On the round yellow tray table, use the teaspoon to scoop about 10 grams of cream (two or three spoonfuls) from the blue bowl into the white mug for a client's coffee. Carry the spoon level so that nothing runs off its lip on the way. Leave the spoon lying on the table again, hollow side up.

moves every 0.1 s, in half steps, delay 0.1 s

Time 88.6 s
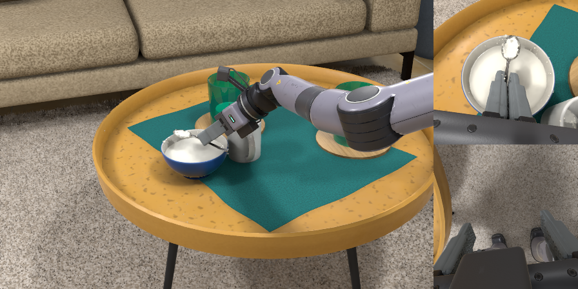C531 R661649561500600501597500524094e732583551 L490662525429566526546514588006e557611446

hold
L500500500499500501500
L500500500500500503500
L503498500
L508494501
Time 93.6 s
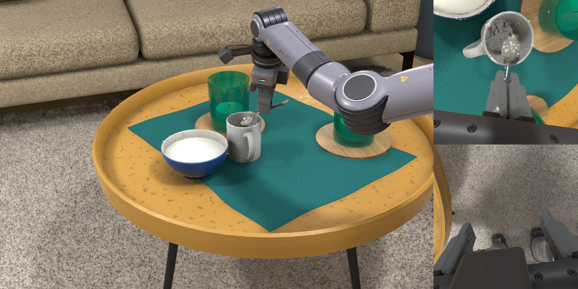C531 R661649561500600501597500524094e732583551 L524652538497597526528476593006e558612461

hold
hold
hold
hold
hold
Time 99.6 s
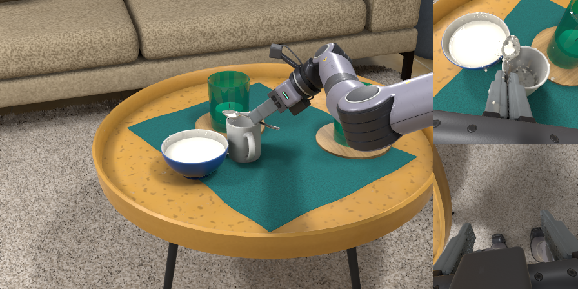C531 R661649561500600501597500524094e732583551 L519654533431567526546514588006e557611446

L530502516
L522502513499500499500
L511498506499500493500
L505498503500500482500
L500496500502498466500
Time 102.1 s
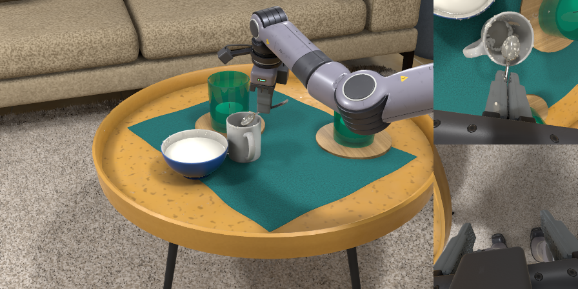C531 R661649561500600501597500524094e732583551 L524651538497597525529477593006e558612461

L503490497490514522500
L502492496488516526500
L499492496487516528500
L485490486487514530500
L469490480487514530500
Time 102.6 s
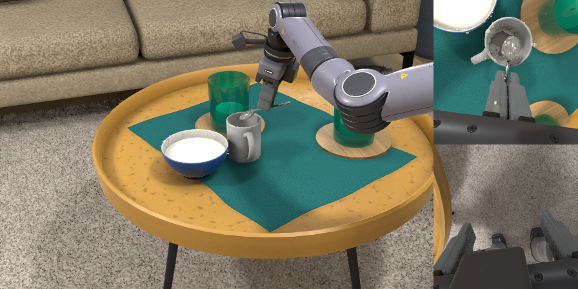C531 R661649561500600501597500524094e732583551 L524649537479596518543493590006e558611460

L454492469485512529500
L450492467486510526500
L458492473490508522500
L471496483493506514500
L485498492
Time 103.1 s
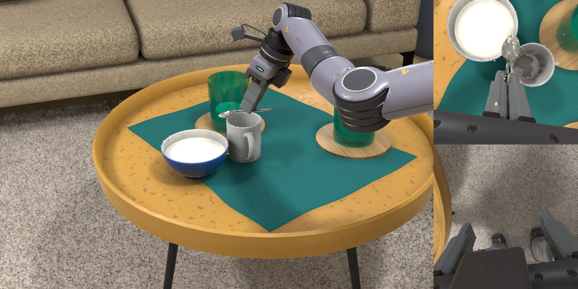C531 R661649561500600501597500524094e732583551 L513647530458590511551514585006e556608456

hold
hold
hold
hold
hold
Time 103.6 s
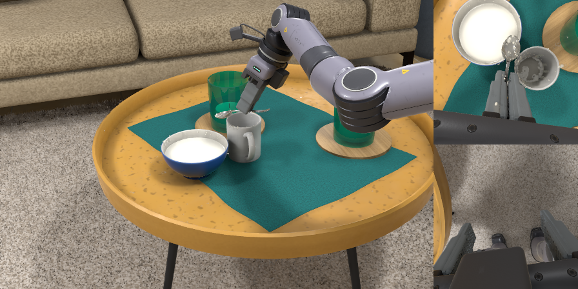C531 R661649561500600501597500524094e732583551 L512647530457590510551515585006e556608456

hold
hold
hold
hold
hold
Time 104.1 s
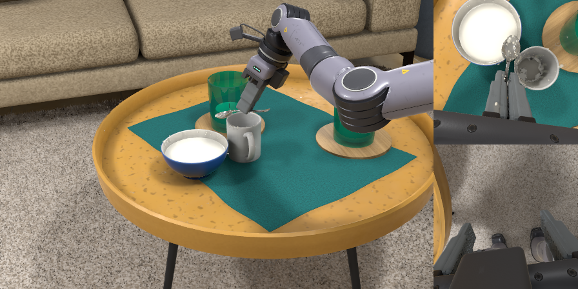C531 R661649561500600501597500524094e732583551 L512647530457590510551515585006e556608456

hold
hold
hold
hold
hold
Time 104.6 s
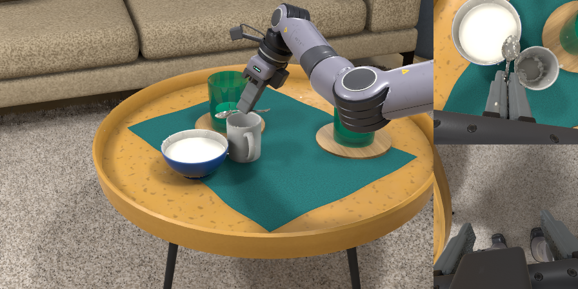C531 R661649561500600501597500524094e732583551 L512647530457590510551515585006e556608456

hold
L489506496501500501500
L475512496
L452522491501500504500
L434530489501500504500
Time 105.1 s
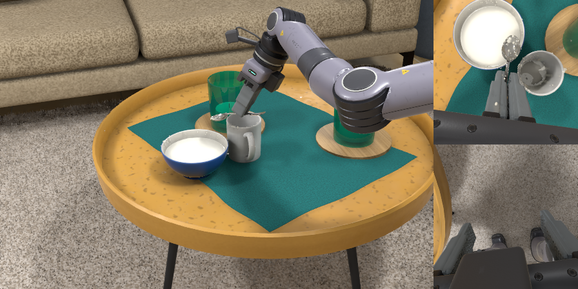C531 R661649561500600501597500524094e732583551 L509649529457590510551515585006e556608455

L423538485502500506500
L421542487
L436546487
L455548492
L478548496500500500500
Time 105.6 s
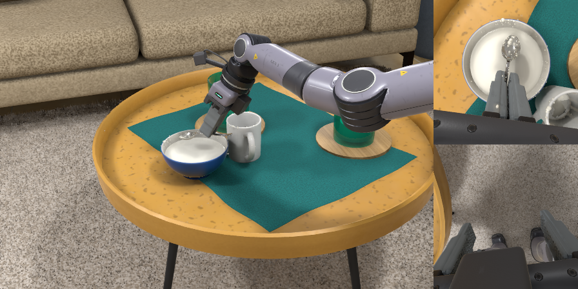C531 R661649561500600501597500524094e733583551 L491659526455588511551515585006e558610460

L493544498499500499500
L499534499
L500522500499500499500
L500510500
hold
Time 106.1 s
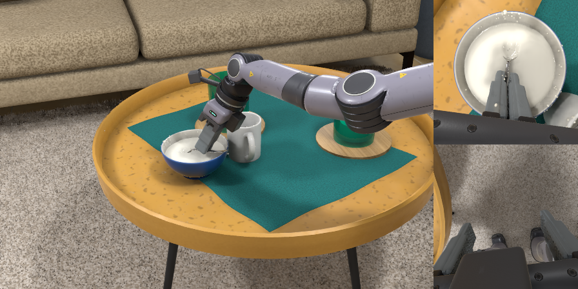C531 R661649561500600501597500524094e732583551 L489668526455589511551515585006e559613464

L500500500
hold
hold
hold
L499488499510500518500
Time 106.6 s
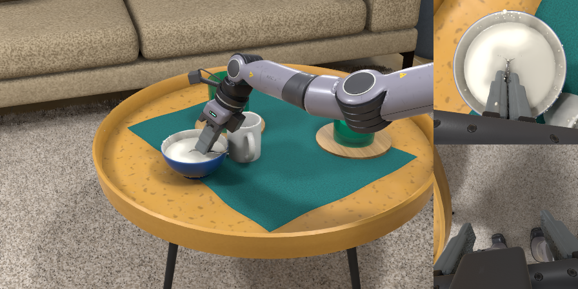C531 R661649561500600501597500524094e732583551 L489668526456589511551515585006e560613465

L500474497520500538500
L504470496524500543500
L507474502522502537500
L504480502517502528500
L501488501509500516500
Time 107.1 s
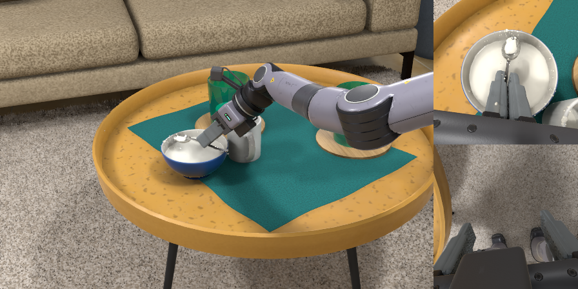C531 R661649561500600501597500524094e732583551 L490663525432569524547515587006e557612449

L501496501504500507500
L501500501501500504500
L506496500500500506500
L514490501
L525484502
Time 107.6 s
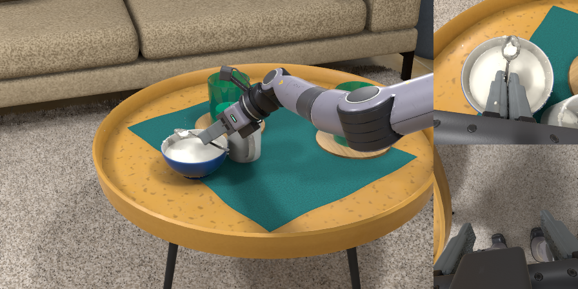C531 R661649561500600501597500524094e732583551 L491661526427564526545516588006e557611446

L538480507499500499500
L548478509
L557476513499500496500
L563480517500500494500
L568484520
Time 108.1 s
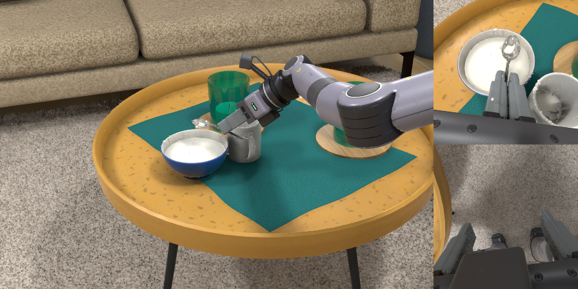C531 R661649561500600501597500524094e732583551 L503656528429565525546516588006e556609444

L568492523502500496500
L567496524502500496500
L559500525502500496500
L552500526
L541502522501500499500
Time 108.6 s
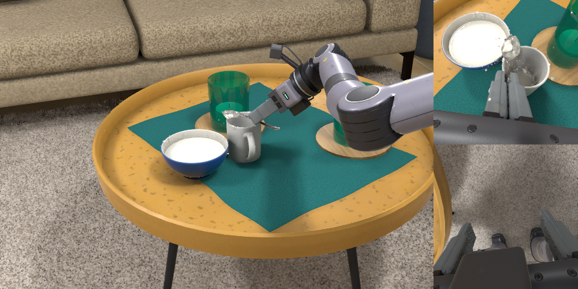C531 R661649561500600501597500524094e732583551 L519654533431567526546513588006e557611446

L531502518
L521500511500500497500
L512498505499500493500
L505498503500500482500
L501498501502498466500
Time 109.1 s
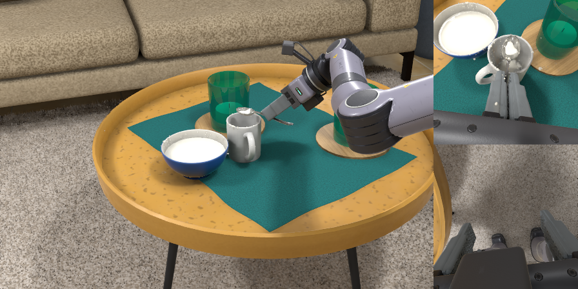C531 R661649561500600501597500524094e732583551 L526654536433570526547511588006e558614450

L499494501504496454500
L497492503504496451500
L497494503504494451500
L498496504504490451500
L497494505504488451500
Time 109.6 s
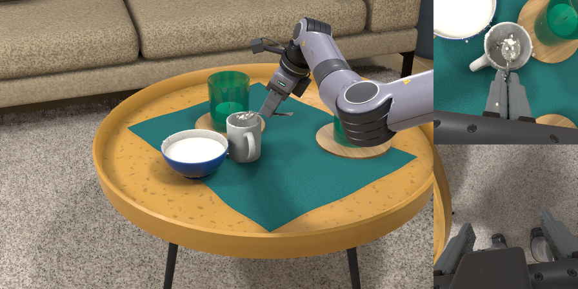C531 R661649561500600501597500524094e732583551 L525653537465590526543490590006e557612451

L496494504503488452500
L496494504501488459500
L497496503500490470500
L497498503500494482500
hold
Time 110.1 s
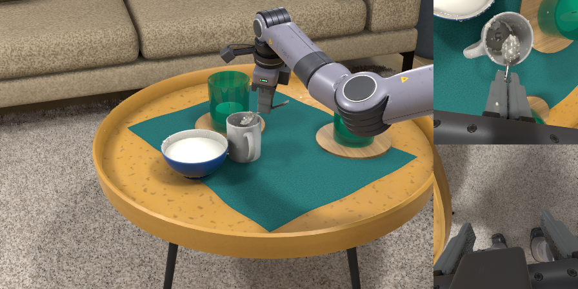C531 R661649561500600501597500524094e732583551 L524651538497596526528476593006e558612460

L500500500499498499500
hold
L500500500500500500500
hold
hold
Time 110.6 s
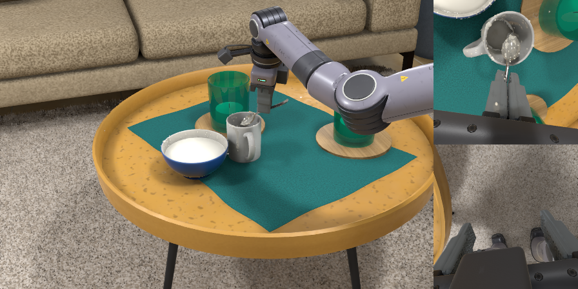C531 R661649561500600501597500524094e732583551 L524651538498597526527476593006e558612461

hold
L500498500498502504500
L501496499497506508500
L501494499493510517500
L503492497489514523500
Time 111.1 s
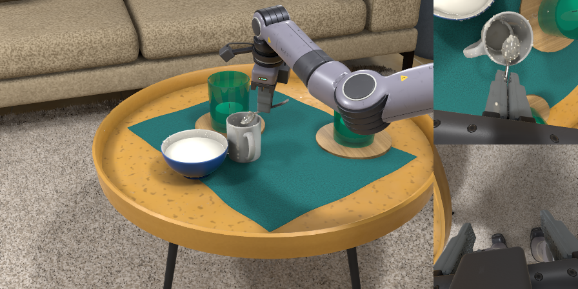C531 R661649561500600501597500524094e732583551 L524651538496597525529477593006e558612461

L502490496487516528500
L498490494487516528500
L485492486488514529500
L470490478487514530500
L455490470485512529500
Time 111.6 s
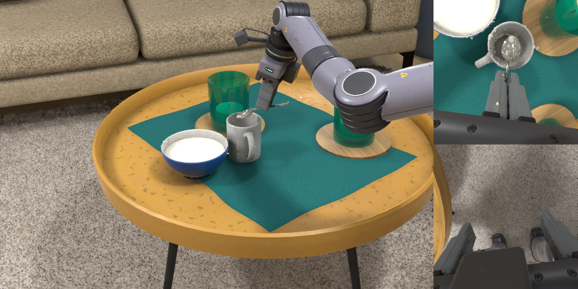C531 R661649561500600501597500524094e732583551 L522649536473595516546498589006e558611460

L448492468486512526500
L455494473490508519500
L471496483493504514500
L486498491
hold
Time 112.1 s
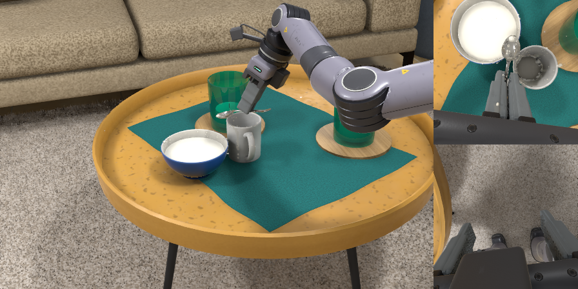C531 R661649561500600501597500524094e732583551 L513647530458590510551514585006e556608456

hold
hold
hold
hold
hold
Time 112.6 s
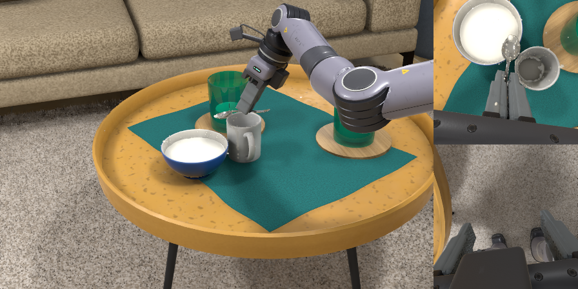C531 R661649561500600501597500524094e732583551 L512647530457590510551515585006e556608456

hold
hold
hold
hold
hold
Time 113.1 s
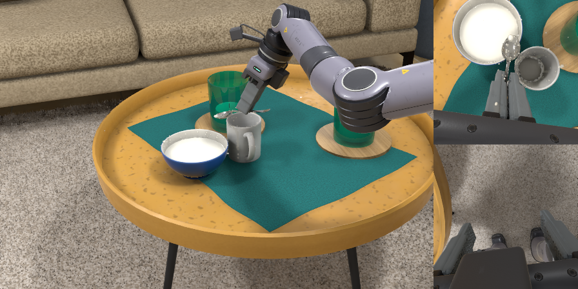C531 R661649561500600501597500524094e732583551 L512647530457590510551515585006e556608456

hold
hold
hold
hold
hold
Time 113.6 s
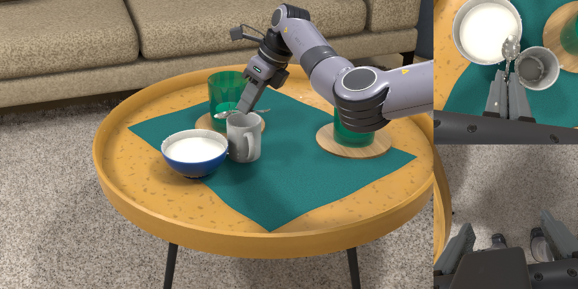C531 R661649561500600501597500524094e732583551 L512647530457590510551515585006e556608456

hold
hold
hold
hold
hold
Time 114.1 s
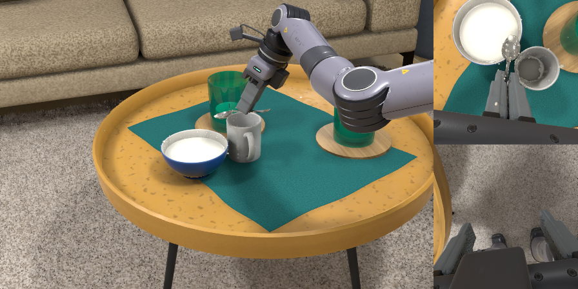C531 R661649561500600501597500524094e732583551 L512647530457590510551515585006e556608456

hold
hold
hold
hold
hold
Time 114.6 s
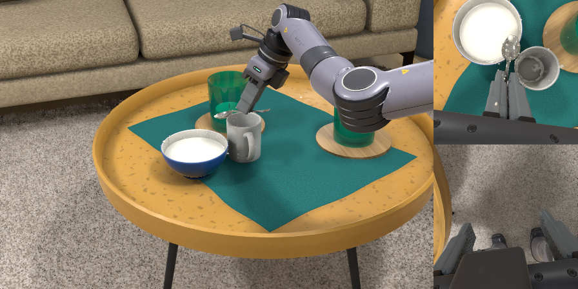C531 R661649561500600501597500524094e732583551 L512647530457590510551515585006e556608456

hold
hold
hold
hold
hold
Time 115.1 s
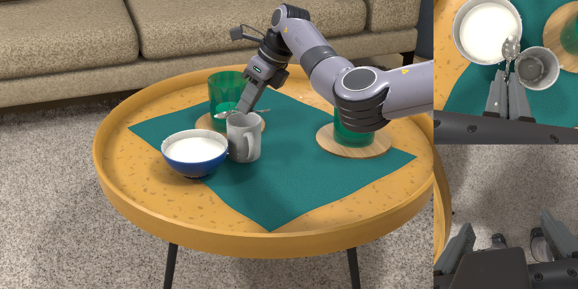C531 R661649561500600501597500524094e732583551 L512647530457590510551515585006e556608456

hold
hold
L492504499503500503500
L479510497504500507500
L458518492508500515500
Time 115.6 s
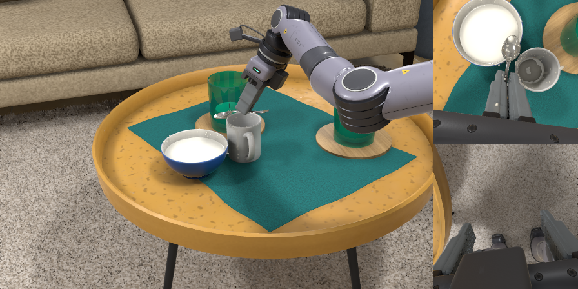C531 R661649561500600501597500524094e732583551 L511648530456589511551515585006e556608455

L440528489512500519500
L427534487514502522500
L423536488516502524500
L431536489515500526500
L445534492515500526500
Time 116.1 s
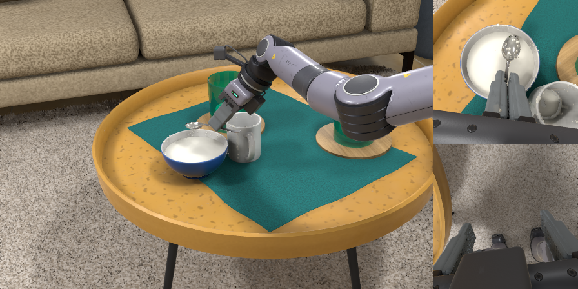C531 R661649561500600501597500524094e733583551 L494656527441578520548514586006e556609450

L465528494513500523500
L483520496510500518500
L494512500506500510500
L499508501502500506500
hold
